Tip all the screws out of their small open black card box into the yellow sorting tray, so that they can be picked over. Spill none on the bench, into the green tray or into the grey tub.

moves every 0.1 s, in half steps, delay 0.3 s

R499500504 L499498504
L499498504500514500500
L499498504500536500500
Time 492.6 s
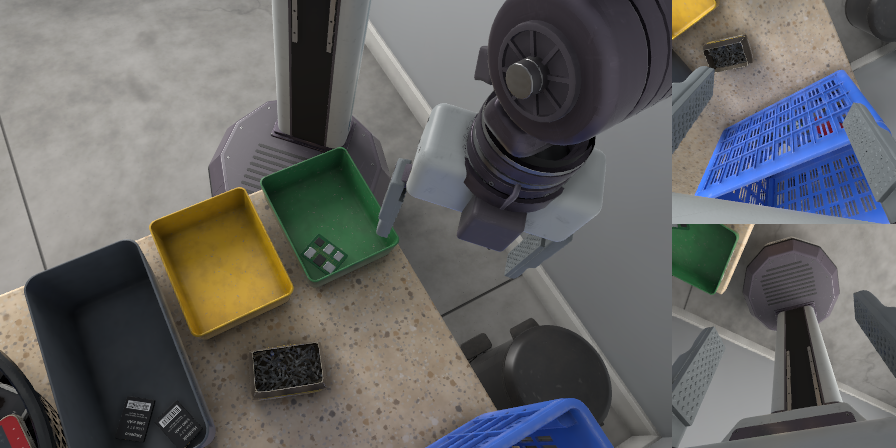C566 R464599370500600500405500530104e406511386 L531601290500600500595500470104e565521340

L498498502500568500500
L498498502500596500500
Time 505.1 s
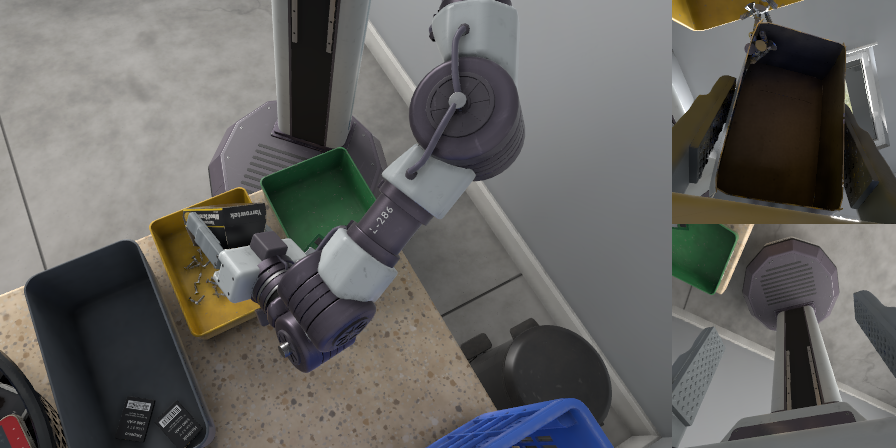C566 R464599370500600500405500530104e406511386 L468661324440528575424450458071e538597322

L497472491538486490500
L497472491538486490500
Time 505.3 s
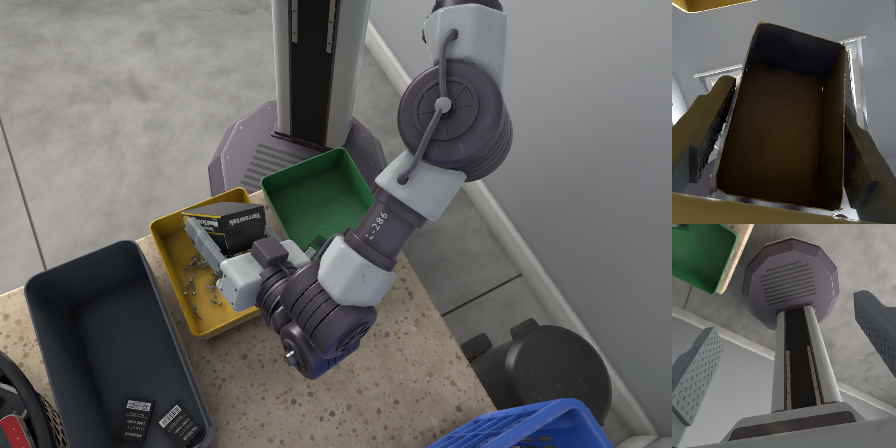C566 R464599370500600500405500530104e406511386 L468660323437520575425457449071e536600323

L497472491538488490500
L499476492536488490500
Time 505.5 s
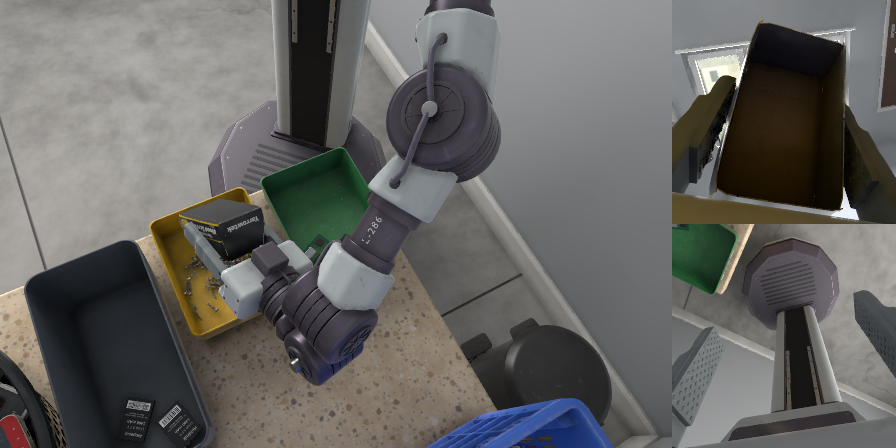C566 R464599370500600500405500530104e406511386 L468658322435512575426466441071e534602324

L499480494534490489500e503522509
L499484494528490490500e509518508
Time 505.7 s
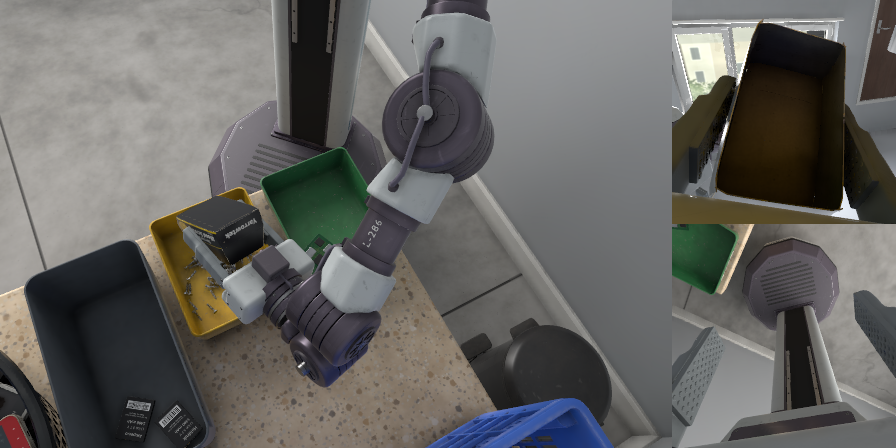C566 R464599370500600500405500530104e406511386 L468655321432505573428477434071e533604325

L499488496521494493500e507514505
L500492500511496496500e501510504
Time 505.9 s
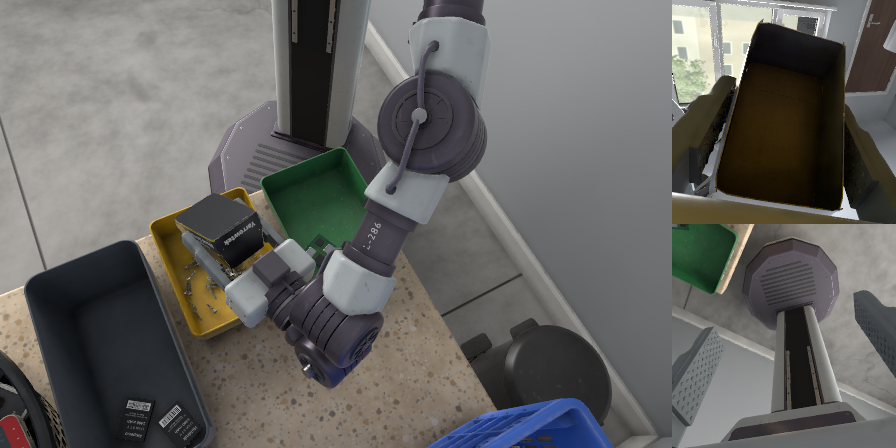C566 R464599370500600500405500530104e406511386 L467654320429499570430488429071e532607326

L499494504504498499500
hold
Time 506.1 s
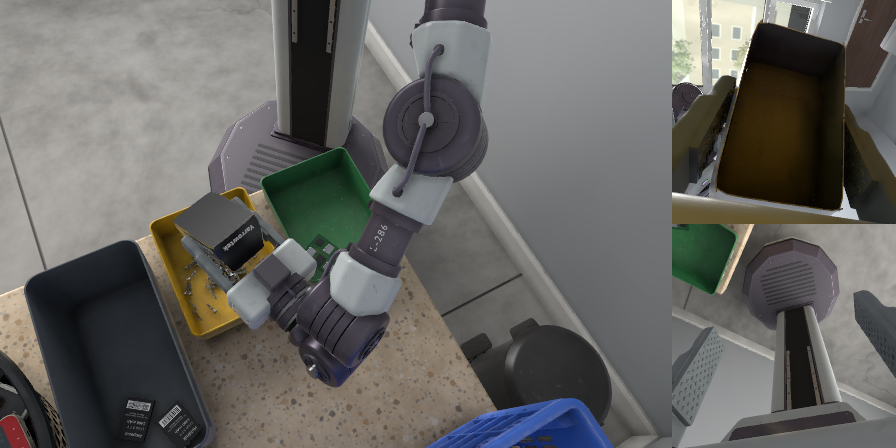C566 R464599370500600500405500530104e406511386 L467653319427494568432497427071e534608326

hold
hold
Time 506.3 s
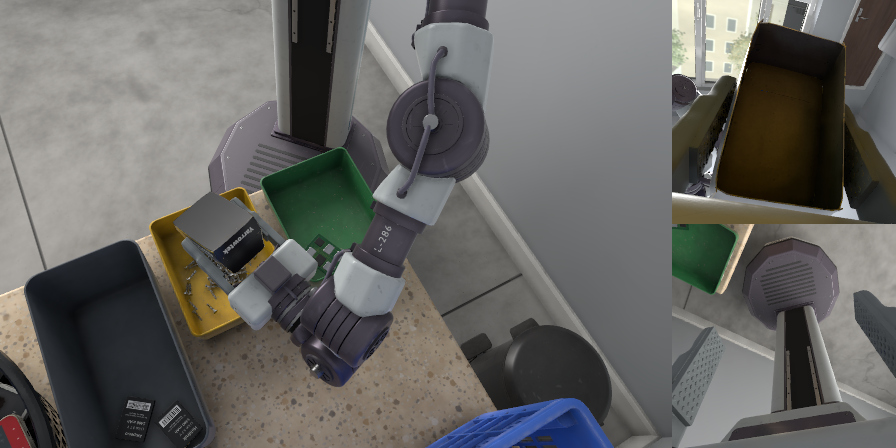C566 R464599370500600500405500530104e406511386 L467652318426493567433500426071e534609327

hold
hold
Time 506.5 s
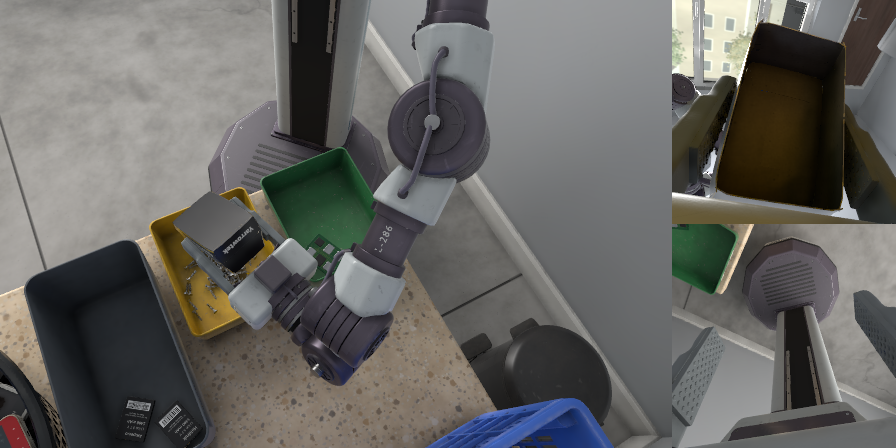C566 R464599370500600500405500530104e406511386 L467652318426493567433500426071e535609327

L501494506
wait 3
L501496506493502503500
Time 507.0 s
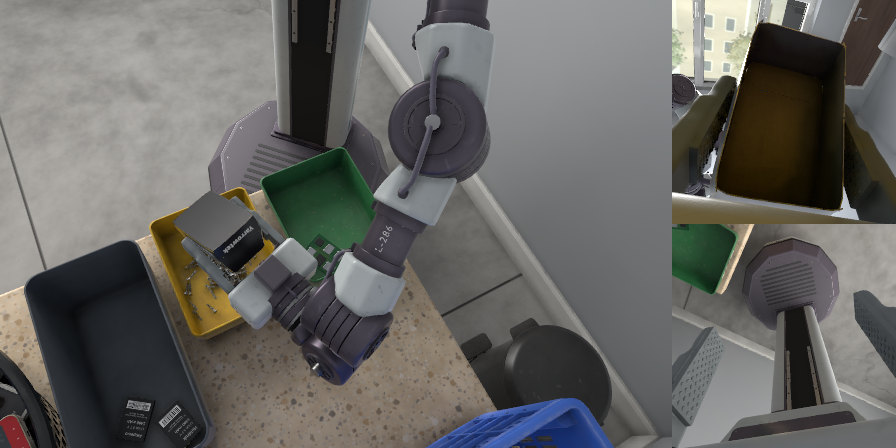C566 R464599370500600500405500530104e406511386 L467652318426493567433500426071e535609327

L502500511485506506500
L502504512474508510500
L502508514468510511500
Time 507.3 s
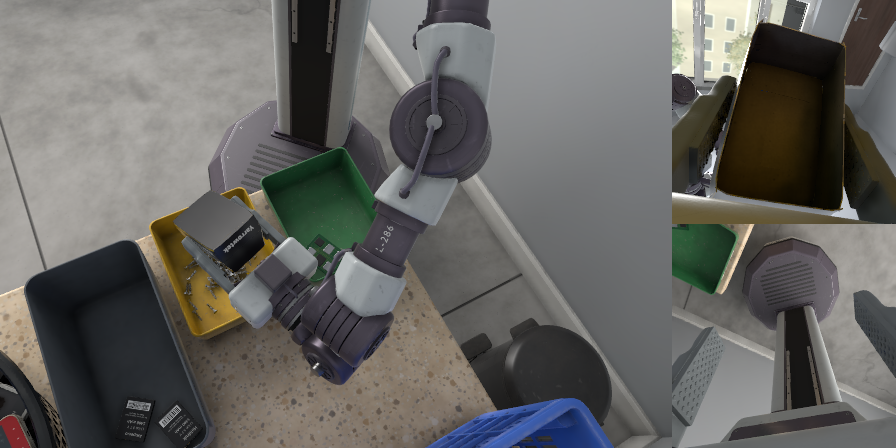C566 R464599370500600500405500530104e406511386 L467652318426493567433500426071e535609327

L501512516466512513500
L503518519464512512500
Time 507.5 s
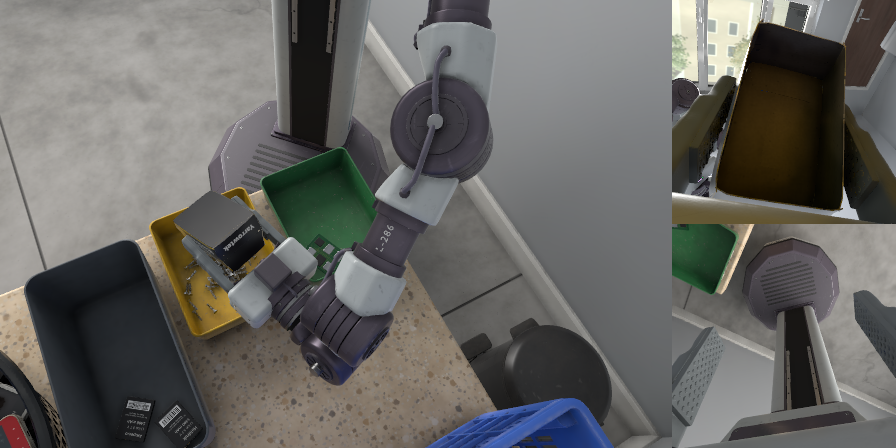C566 R464599370500600500405500530104e406511386 L467652319427495568432496427071e535608326

L503520519462512512500
L503520517462512510500
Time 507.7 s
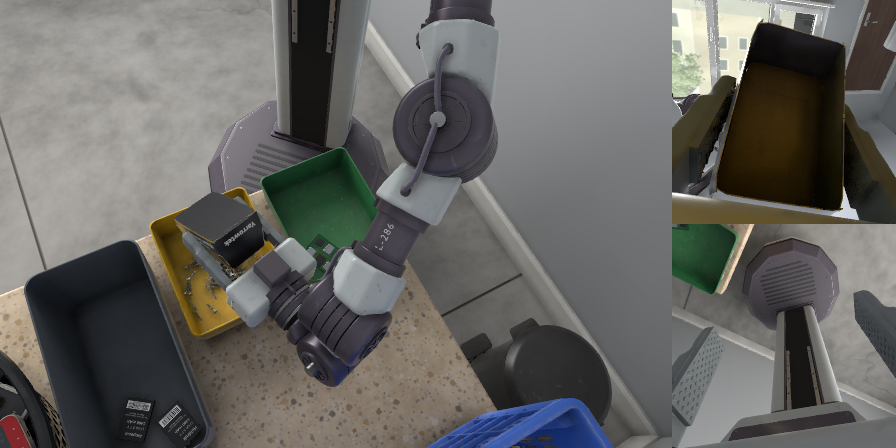C566 R464599370500600500405500530104e406511386 L468654320429500571430486430071e536606325

L503516517462514510500
L503516517462514508500
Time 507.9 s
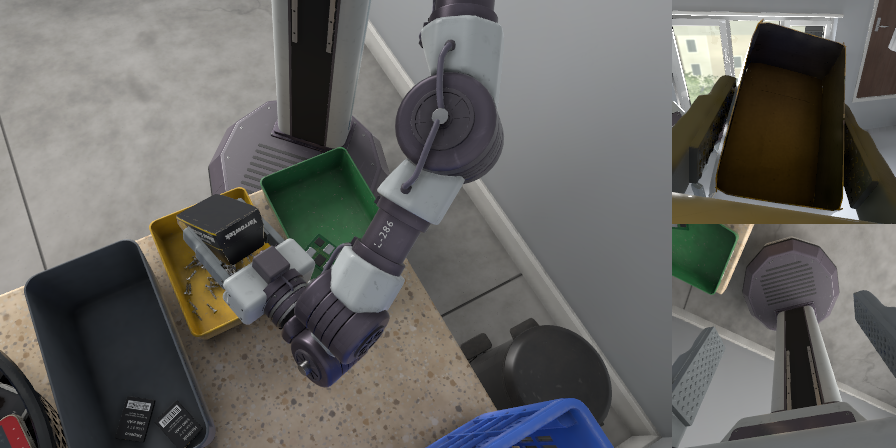C566 R464599370500600500405500530104e406511386 L468656321433506574428474436071e537605325

L503512517462514508500
L503510517462514508500
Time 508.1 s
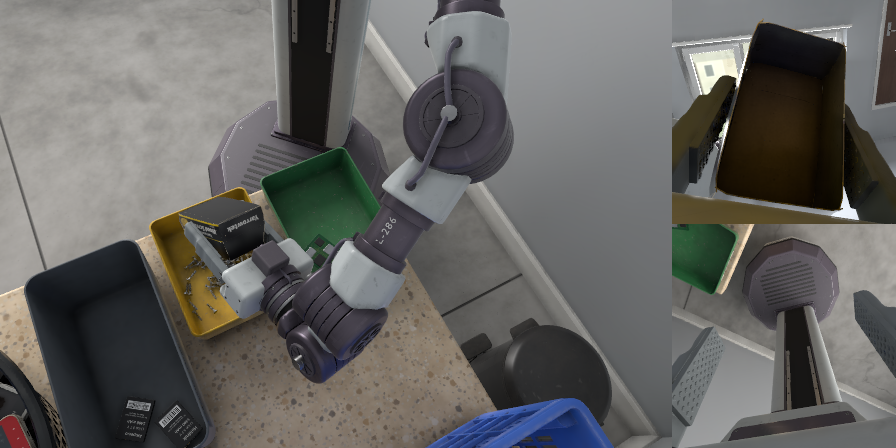C566 R464599370500600500405500530104e406511386 L468658323435514575426464443071e538602324

L506506515462514508500
L506504515463516506500
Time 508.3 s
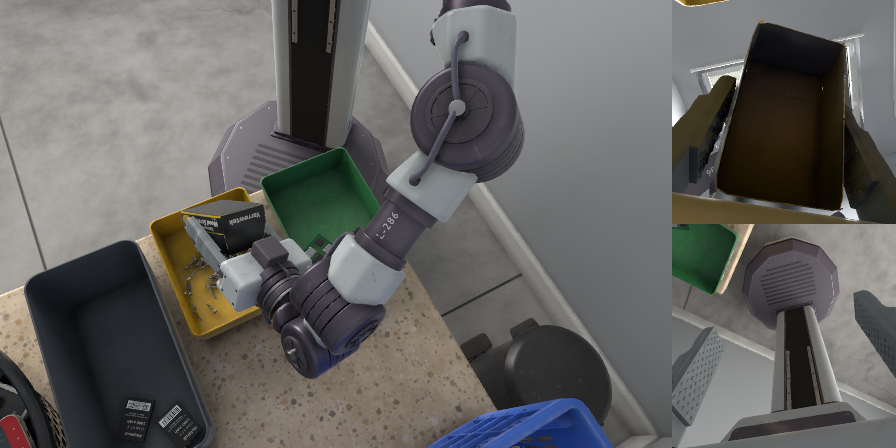C566 R464599370500600500405500530104e406511386 L468660324438523575425455452071e540599323

L506504515463516506500
L504502515463516506500
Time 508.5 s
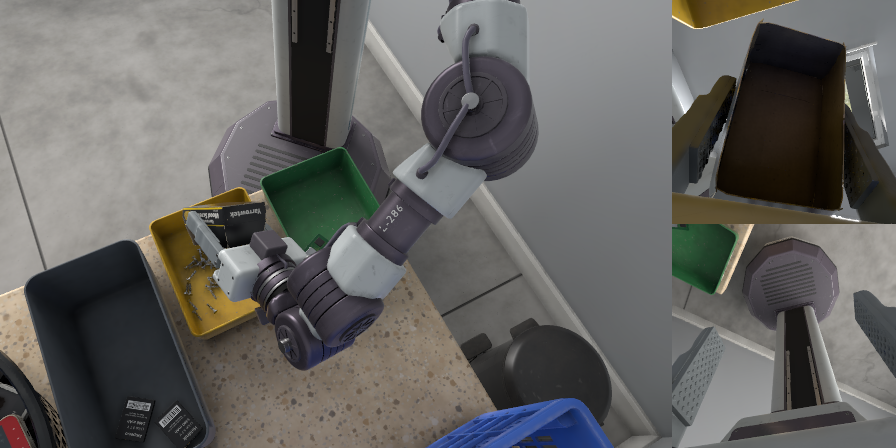C566 R464599370500600500405500530104e406511386 L468662326441531575424448462071e542596322

L504502515463514506500
L506502513463514506500
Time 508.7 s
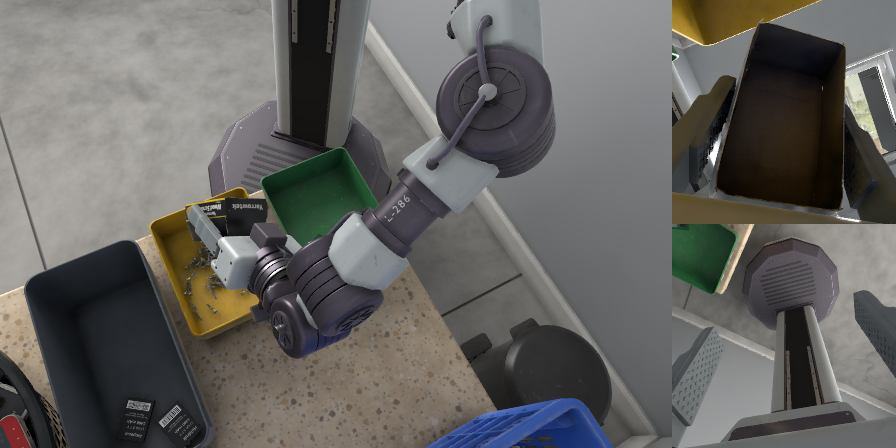C566 R464599370500600500405500530104e406511386 L469663327445540573423442473071e544592321

L508502513463514504500
L506500511461514504500
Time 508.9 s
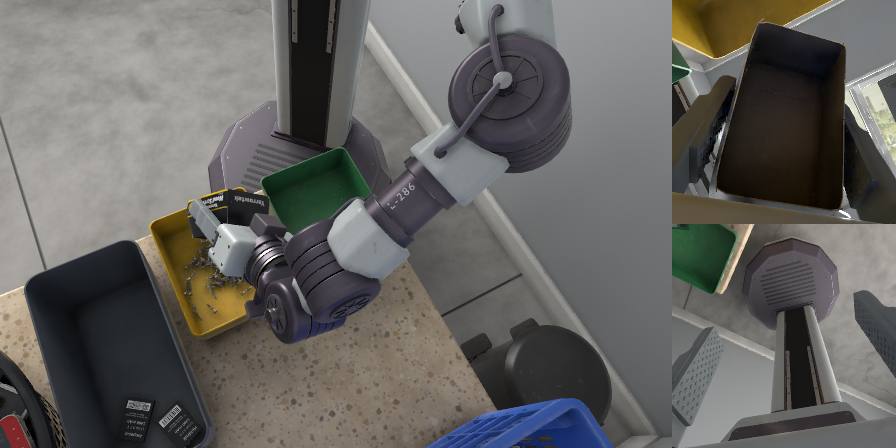C566 R464599370500600500405500530104e406511386 L469664328448549570423438485071e546588320

L506498511461514506500
L506498511460512508500
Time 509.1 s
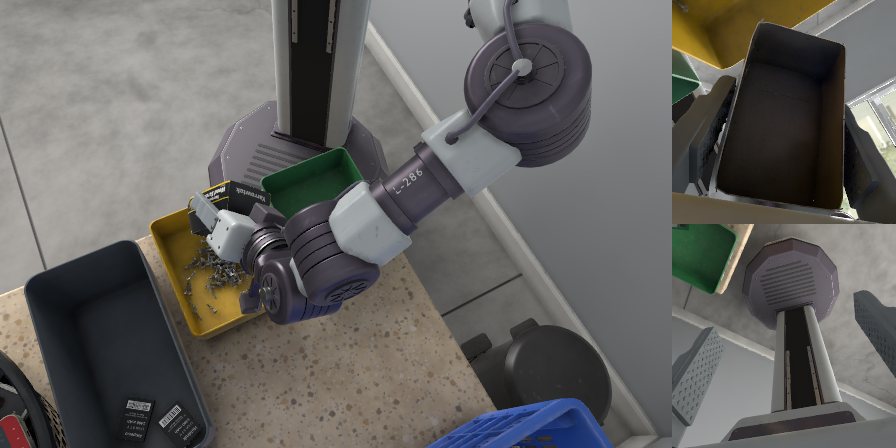C566 R464599370500600500405500530104e406511386 L469664329450557566423436497071e548584320

L507496509462512508500
L505496505462512508500
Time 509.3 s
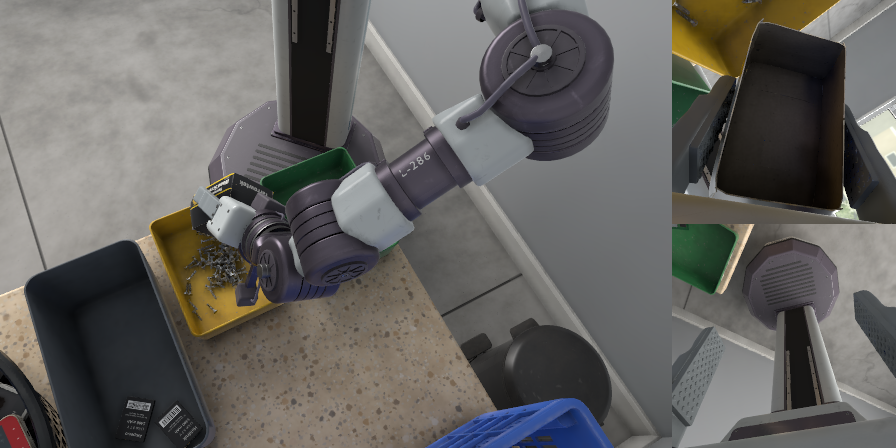C566 R464599370500600500405500530104e406511386 L470665330453565560424436510071e550580320

L508498501462512508500
L511500496462512508500
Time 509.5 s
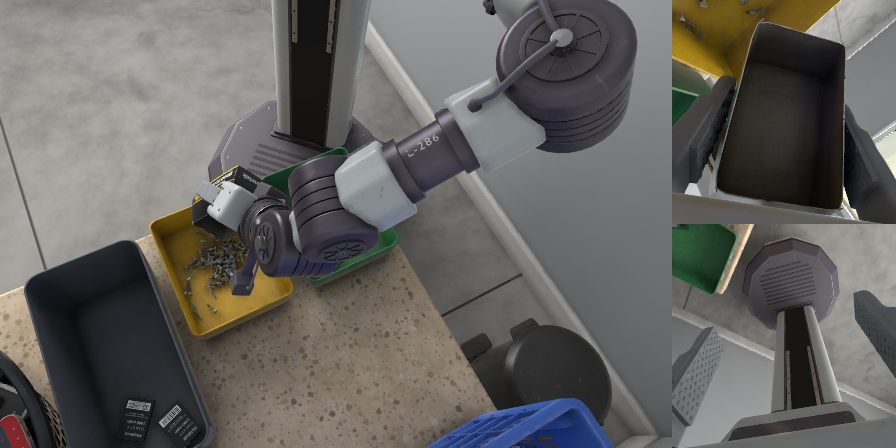C566 R464599370500600500405500530104e406511386 L471665331454572552426437522071e552577320

L512500488464512510500
L514500478464512512500
